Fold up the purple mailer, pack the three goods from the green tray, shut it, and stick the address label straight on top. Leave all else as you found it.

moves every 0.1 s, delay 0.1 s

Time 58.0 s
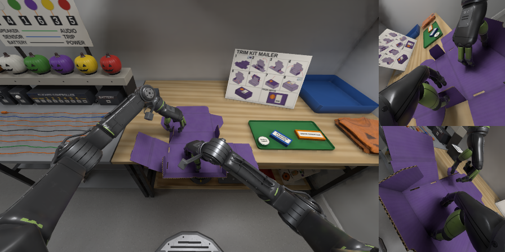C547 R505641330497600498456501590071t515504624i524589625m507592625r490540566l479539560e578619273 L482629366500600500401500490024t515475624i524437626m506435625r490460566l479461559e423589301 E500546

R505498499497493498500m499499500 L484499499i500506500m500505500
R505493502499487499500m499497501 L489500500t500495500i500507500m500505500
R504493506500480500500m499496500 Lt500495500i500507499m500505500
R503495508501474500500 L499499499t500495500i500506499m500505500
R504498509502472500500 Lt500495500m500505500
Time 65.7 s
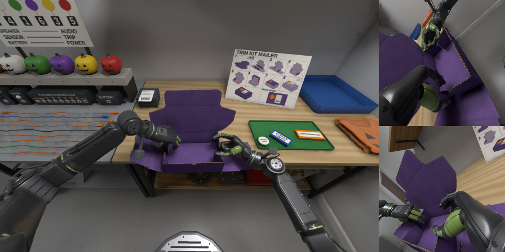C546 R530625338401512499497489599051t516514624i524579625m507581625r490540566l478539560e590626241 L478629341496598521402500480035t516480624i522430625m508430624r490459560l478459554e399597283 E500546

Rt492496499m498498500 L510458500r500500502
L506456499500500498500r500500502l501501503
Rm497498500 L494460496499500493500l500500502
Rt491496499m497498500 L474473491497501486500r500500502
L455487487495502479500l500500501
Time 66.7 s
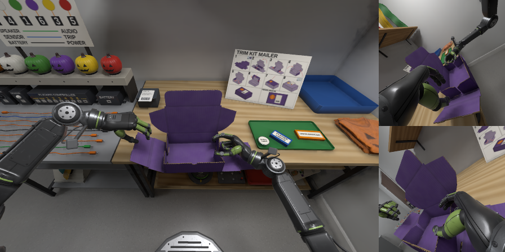C546 R530625339401512499497489599050t515514624i524579625m506580625r490540566l478539560e590626241 L452607334542590512411543483035t515478625i523428625m507428625r490460566l478461560e381592261 E500546

Rm499498500 L456529498502500487500
L470528500502500490500
Rt493496499 L482522501501500493500
L493512501
hold
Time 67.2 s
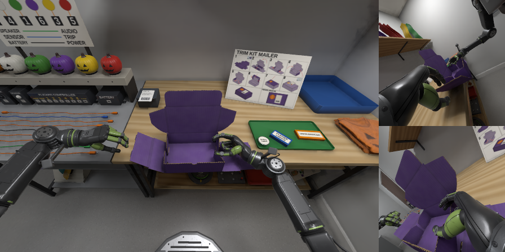C546 R530625339401512499497489599050t515514624i524579625m506579625r490540566l478539560e590626241 L433619333561578513424563485035t515478625i523428625m507428625r490460566l478461560e381598252 E500546

Rt493496500 L501501499
Rm499498501
Rt493495500 L501502500
L500508502500501500500
L502515504500502499500
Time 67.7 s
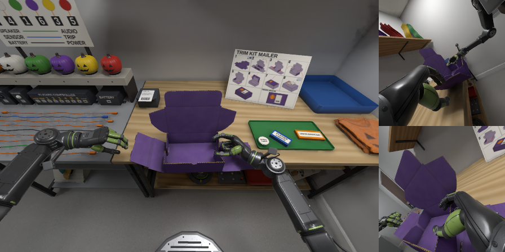C546 R530625339401512499497489599050t515514625i524579625m506579626r490540566l478539560e590626241 L432621333562578513424563484035t515478625i523428625m507428625r490460566l478461560e382599252 E500546

Rm498499499 L508520505500502498500
L515518504500502498500
Rt493496499 L524507503501501498500
L530493502501500498500
L532482500
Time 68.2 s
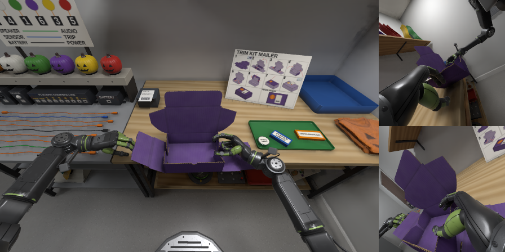C546 R530625339401512499497489599050t515514625i524579625m506579625r490540566l478539560e590626241 L439628335565575512426566487035t515478625i523428625m507428625r490460566l478461560e387604256 E500546

L533477500500501499500e500499505
L535478501500502500500
L537481502500503500500m499500501
L538487503500504500500
Rm499500500 L538495503500504501500
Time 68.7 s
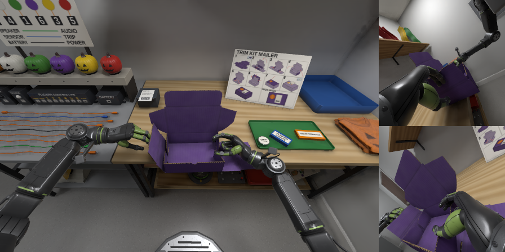C546 R530625339401512499497489599049t515514624i524579625m506579625r490540566l478539560e590626241 L458617336566575509426566490035t515478625i523428625m506428625r490460566l478461560e389605260 E500546

L534503504500504502500
L529510504500504502500
L523514504500503500500
Rt494495499 L518516503500501500500
L515515502500500505500m501500500
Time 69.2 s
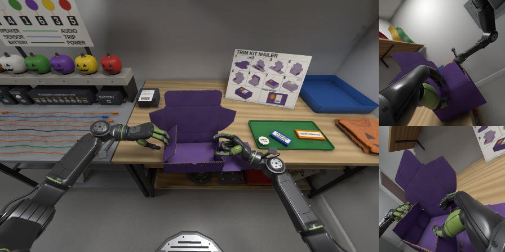C546 R530625339401512499497489599050t515515624i524579625m506580625r490540566l478539560e590626241 L473621337565576504425565495035t515478625i523429625m506428625r490460566l478461560e398609268 E500546

R500505498499499500500 L513511500500500511500e499493508
R500504498497499500500 L510507500499500517500
R501504498496500500500 L507507500498500521500m500498501
L507509500498500522500
R501504497497500500500 L506511500499500520500
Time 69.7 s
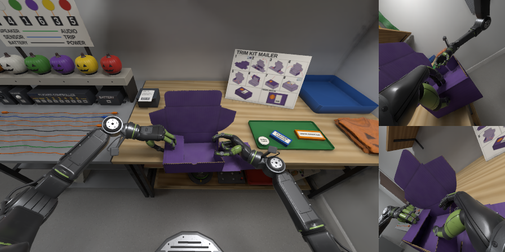C546 R530625339401512498497492600051t514514624i524579625m507580625r490540566l478539560e591625242 L477627338543590503410543494036t515479625i523429625m507428625r490460566l478461560e398605273 E500546

L505510499499500515500t499499500
L503509499499500510500
Rt497497500m498498499 L501506499500500505500t499498499m500502499
Lt500497499
Li501500500
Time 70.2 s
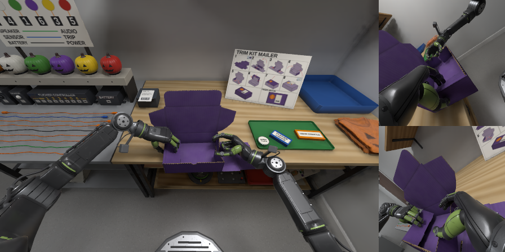C546 R530625339401512498497493600051t513513624i524579625m507579625r490540566l478539560e591625241 L478631338524597502403524494038t515480624i523428625m507427625r490460566l478461560e399601279 E500546

Rt498498500m497499500 Lt500498500m500501500
L500501499501500501500t501493499i500503499m500504499r500500499l500500499
Rm497499501 L500501499504500503500i499504499r500499498l500500498
Rt498499500 L499502497507500507500t501493499
Rt499499500 L498504496513500511500r500499498l501499498
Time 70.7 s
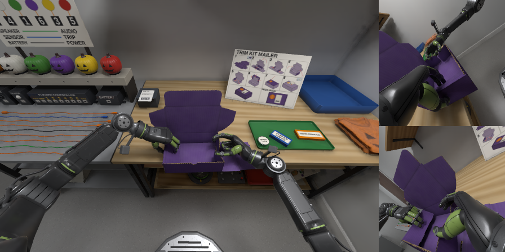C546 R530625339401512498497492600051t513513624i524579625m506580625r490540566l478539560e591625241 L478631338521598506402521494035t515478624i524429625m507428625r490460565l478461558e399601279 E500546

L497505495517500514500i500504500r500500498
L497506494518499516500i500504500m500503500
Rt499499500 L497506494518499516500t500497500
L497505496516500513500t500497500i500504500m500502500
Rt500500501 L497504497511500510500t500497500m500502500
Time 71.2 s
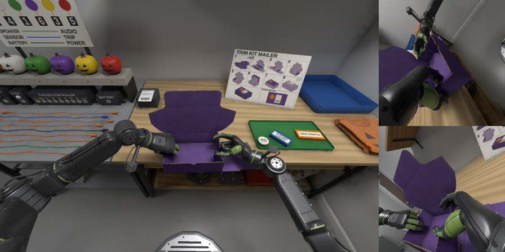C546 R530625338401512498497492600051t514513624i524579625m506580626r490540566l478539560e591625241 L476634336495593536400496496026t516472623i523431625m507431625r490459563l479460557e395599277 E500546

L497502499506500506500t500496499i500505499m500503499
Lt500496499r500500499l500500499
hold
Rt500500499 Lt500497499i499506499m500503499
R499499500500500500500 L499499500500500500500t500496499i499507499
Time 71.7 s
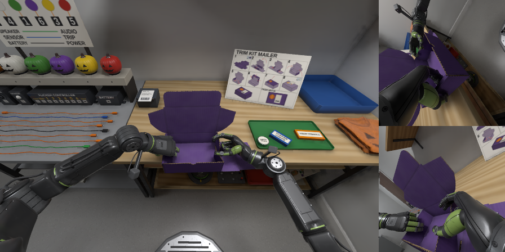C546 R529625338401512498497492600050t514514625i524579625m506579626r490540566l478539560e591625242 L475634336489589543401490495021t516468623i524431625m507433624r490459562l479460556e395600276 E500546

Lt500495499m499504499r500499499
L499500500t501493499i500507499l500500499
Rm498499499 Lt501491498i500508499m500504500
Lt501490497i500509498m500505499r500500499
R500503498498500500500m499500499 Lt501488497i499510498m500506499r500500499
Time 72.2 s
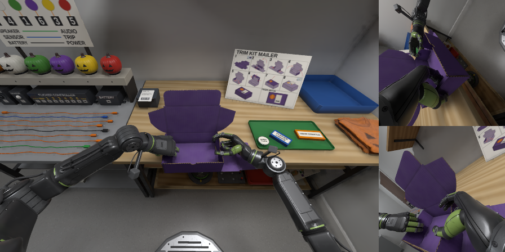C546 R529624339401512498497491600050t515514624i524579625m505578625r490540566l478539560e591625242 L475634336489589544401490495020t516468623i524432625m506435624r490459561l478460555e395600276 E500546

R500506497496500500500m499500500 L497502499500500501500t501487496i499510498m500507498l501499499
R501508496495500500500 L495503499500500502500t501485495i499511497r500500499
Rm499500500 L495503499499500502500t501485495
Rm498500500 Lt501484495i498512497m500508497r500499499l500500499
R499506498 Lt501483494m500509497r500499498
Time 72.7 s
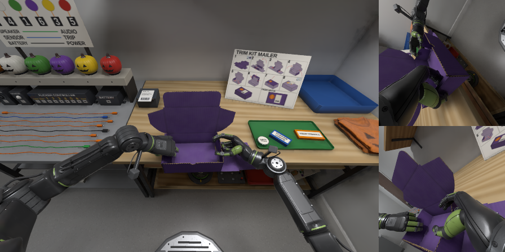C546 R530625338401512498497494600050t515514624i524579625m507579625r490540566l478539560e591625241 L475634336488589544401489495018t516467623i524433625m506435625r490459560l479459554e394600276 E500546

Rm497500501 Lt502482493i498513496
Rt499500500
Lt502481493i499514496m499511496l500500499
Lt502480492i499515496
Rm496499500 Lt502479491m500512495r500500499l500499499
Lt502477491i498516495
Rm496498500
Lt502476490i498517495m499513495r499499499l500500499
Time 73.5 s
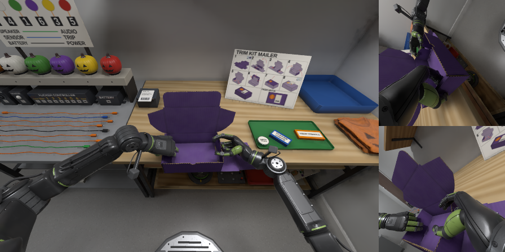C546 R530625338401512498497493600050t516515624i524579625m507580626r490540566l478539560e591625241 L475634336488589544401490495018t516466623i524433625m506435625r490458558l478459552e394600276 E500546

Lt502475489m499514494
Rt498499500
hold
hold
Rt498499500 L496503500499500501500
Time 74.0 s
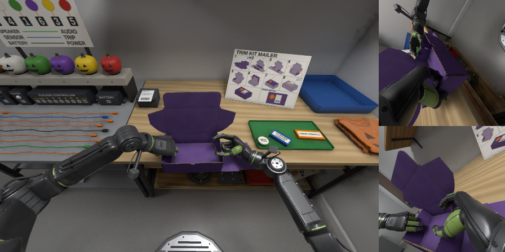C546 R530625338401512498497493600049t515515624i524579625m507579626r490540566l478539560e591625241 L475634336488589544401490495017t515466623i524433625m506435624r489457557l478459551e394600276 E500546

Rm496499499 L496503500500500499500
L496502500500500496500i498518494r500500499
Rt498499500 L496502500500500494500
L496501500500500492500
Rm496501500 L497500499500500491500
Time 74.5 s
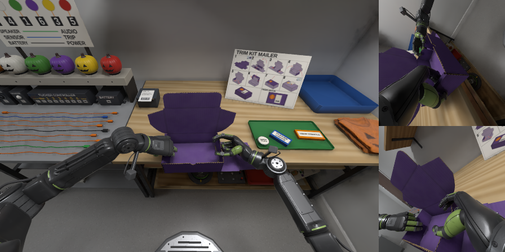C546 R530625338401512498497493600049t515514624i524579625m506578625r490540566l478539560e592625241 L474634336495590544400497495011t515463622i524437625m506438623r490457556l478459551e393600274 E500546

Rm496501501 L498499499500500491500t504478491i498516495m500513496
Rm496502501 L499498500500500492500
L499498501500499494500
L499498501500499496500t503479491i497514495m499513494
L499499501500500498500
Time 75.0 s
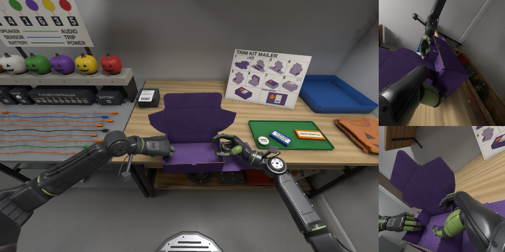C546 R530625338401512498497493600050t515514624i524579625m506579625r490540566l478539560e592625241 L474634336507589544401511495004t515459621i524441624m507440624r490457556l478459551e389599269 E500546

Rm497500500 L500499501t503478491m499515494
hold
Rt497500500
R500506499
hold
Lt504478489m498515492
Rt498500500 L500500502
hold
Rm498500500
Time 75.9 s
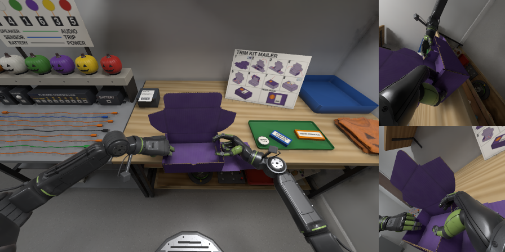C546 R530625338401512498497494600050t515514625i524579625m506580625r490540566l478539560e592625241 L474634336508589544401512495003t515459622i523441625m508440625r490457556l478459551e389599268 E500546

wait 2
L501502500t504482492i498511496m498512494
L501505500t503486494i499510497m498510495
L501510500t503488495i499508497
Rt498500499 L500515500t503489496i499507498m499509496
L500517500499500500500t504490497i499505498m499507497
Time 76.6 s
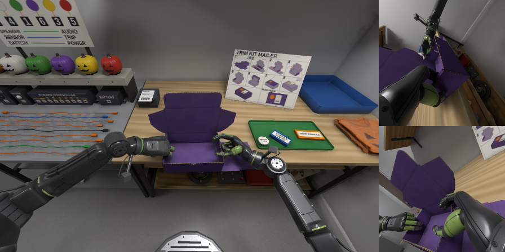C546 R530625338401512498497494600050t515515625i524579625m506580625r490540566l478539560e592625242 L474635337509589545401513495004t515461622i523443624m507441624r490457556l478459551e389600268 E500546

L499519500t502489497i499505498m499505498
Rt498498500 Lt502489496
Lt502489497i499504499
Rt498497500m497498499 Lt502490497
hold
Rt499504500i500495500m499494500 Lt501492498i500503499m500503499
Rm500496500 Lt500497499i500501499m500501499
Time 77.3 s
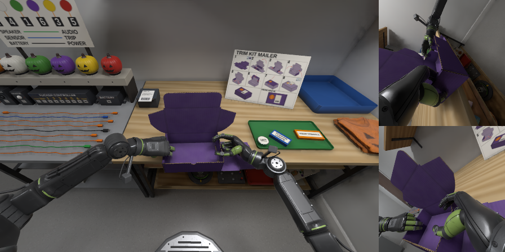C546 R530625339401512498497494600049t515515624i524579625m506579625r490540566l478539560e592625242 L474635338510588547401514495005t514463623i523443624m506442624r490457555l478459551e389600268 E500546

R500505500t500505500m500496500 L498515500t500501500i500499500m500499500
R500500500t500504500i500496500m499495500 L498512500t500503500i500496500m500497500
R502493500 L498509500t500504500i500494500m500495500
R512486501m499495500 L498506500t501513501i500488501m500488501r500503504l500500503
R525482502500500500500t500503500i500499500m500499500l501500499 L498502500i500489501m500490501r500502508l500501503
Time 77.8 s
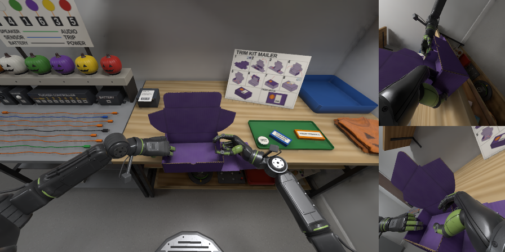C546 R530624338401512497497495600038t516520624i524572625m506575625r490540566l478539560e593624242 L474635337510588546401513495011t514466623i523440624m506439624r490457555l478459551e389600268 E500546

R535486501503499497500t500509498i500496499m500497499r500500498l501500498 L498494500m500493501l501502506
R539492500507497494500t499499500i500501500m500500501r500499500l501500500 L500484500r500499509l501501503
R535497498513495489500t499498500i500501500m500499500r500500501 L503473500498500501500r500501506l500500503
R528499495518494484500i500502501r500500501l500500501 L506467499496499501500m500499500r500500502l500500502
R523501494521493482500 L515470499490497502500r500501500
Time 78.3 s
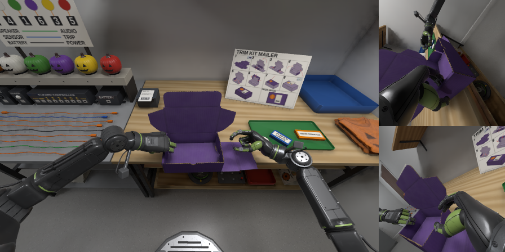C546 R548619337403525495491482598034t515522624i524572625m506572625r490540566l479539560e600619241 L474627336508590543401512494034t515478624i523429625m506429625r490459567l478460557e388598269 E500546

R522502494522492481500 L524479500483495504500
R521502495522492481500 L534491502478494505500l501500501
R521502494522492481500 L539502503476494505500
R520502494522493481500 L537516501480495504500
R520502493522493480500 L530527500486496503500
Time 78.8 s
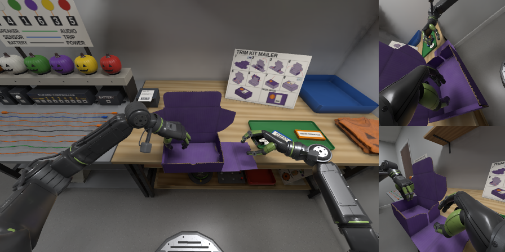C547 R561621334419559500466453581035t515522624i524572626m506572625r490540566l479539560e604616242 L490622336499600510401500483034t515478624i523429625m506428625r490460566l479460559e404596288 E500546

R519503492522492480500 L517535499492498501500l500501501
R519503492522492481500 L506537499497499500500
R518505492521492482500 L500533499
R517508490521493485500 L500525499
R515518487519493493500 L500516499
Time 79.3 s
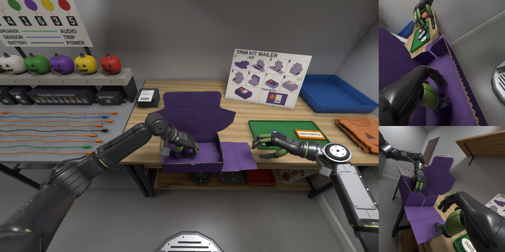C547 R572625331443580520438442553035t515522624i524572626m506572625r490540566l479539560e608613239 L496640336497600499402496480034t515478624i523429625m506428625r490460566l478461560e415602290 E500546

R511529484516493502500 L498514499i501497501
R506531486511495507500 Lm500497502
R502525490507496508500 Li501494502
R500514496503498505500
R499504500500499502500 Li501493502m501496502
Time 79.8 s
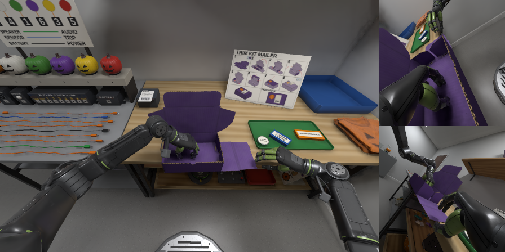C546 R577638326436570532438428532035t515522624i524572626m506572625r490540566l479539560e601619236 L497641337498600500402498480032t515479624i523432624m506431624r490460566l478461560e415603290 E500546

Li501491502m501495502
hold
Li501490502m500494502
Li501489502m500494503
R500500502 Lt499500500
Lt499500500i501488502m500494503
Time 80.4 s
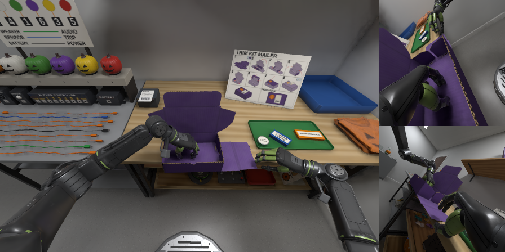C546 R577638326436570532438428532035t515522624i524572626m506572625r490540566l479539560e601619236 L497640337499600500402499480032t515478624i524432625m506430624r490460566l478461560e415603290 E500546

R500500502 Li501487502m500493503
hold
Li501486502
Li501485502m500492503
R498503501500500501500
R496508500501500502500 Li501484502
R491512500502500503500 Li501484502m501492503
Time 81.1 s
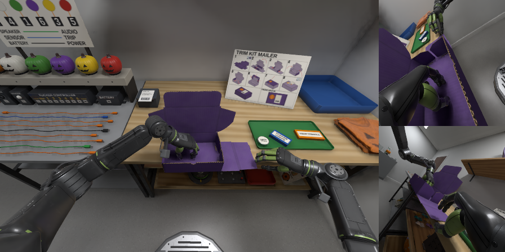C546 R577638326435569532438428532035t515522624i524572626m506572625r490540566l479539560e601620237 L497640337499600500402499480032t515477624i523431625m506429625r490460566l478461560e415604290 E500546

R484512500502500504500 L498514499t499501500i501483502
R479504501e492505495
R477492503499500498500 Lt499502501i501482502
R478478506496498493500 Lm501492504
R481468510494496488500
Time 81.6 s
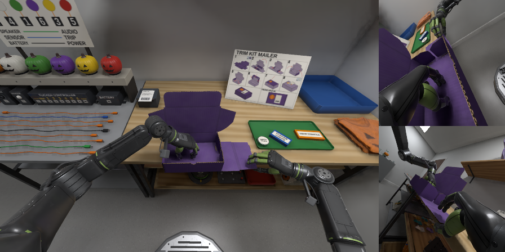C546 R568641326433567533440426530035t515522624i524572626m506572625r490540566l479539560e597622235 L497640337499600500402499480033t515478624i523430625m506428625r490460566l478461560e415604290 E500546

R482462513494495485500 Li501482501
R480461514493494483500 Lt500501500
R475463513494493484500 Lt500501499i502483501m500491503
R471465512495492486500t501501501
R467470510495492487500t501502501
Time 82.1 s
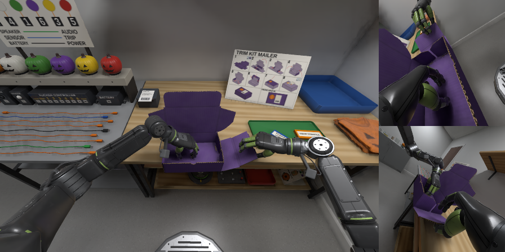C546 R557623331452586518420448531036t515521624i524572626m506572625r490540566l479539560e607613247 L497640337499600501402499480036t515479625i523427626m507429625r490460566l478461560e415604290 E500546

R464475509496492487500 Lt500499500
R460480507497492487500t500504500 Li502486501
R457485506497492487500t500504499
R459490504497493488500
R466495502498495491500 Li502487501m499490502
